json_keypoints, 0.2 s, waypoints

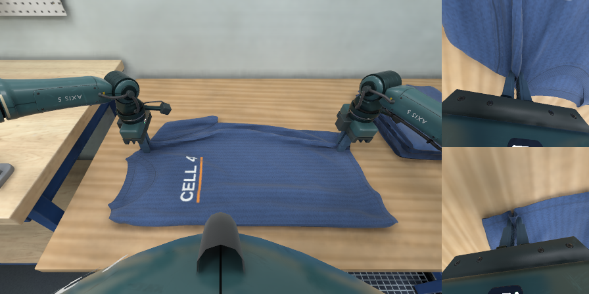R 530 -369 815, 0 0 -100, -100 1 0, 6. L 525 227 815, 1 -1 -100, -100 0 -1, 6. Base. Head 0 48. Camera 108 0 1280, 67 0 -74, 0 -100 0
{"right": {"points": [529.6, -368.9, 934.7, 543.1, -369.0, 814.7, 516.6, -368.8, 814.7]}, "left": {"points": [524.6, 227.7, 934.6, 512.2, 226.8, 814.5, 538.5, 226.8, 814.6]}, "base": [0.0, 0.0, 0.000], "head": [-0.001, 0.839]}

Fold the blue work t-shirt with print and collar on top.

{"right": {"points": [524.7, -369.6, 938.7, 538.7, -368.9, 818.7, 511.2, -368.9, 818.6]}, "left": {"points": [521.1, 228.4, 939.6, 507.6, 228.1, 819.6, 534.5, 228.1, 819.6]}, "base": [-0.1, -0.1, 0.000], "head": [-0.001, 0.830]}
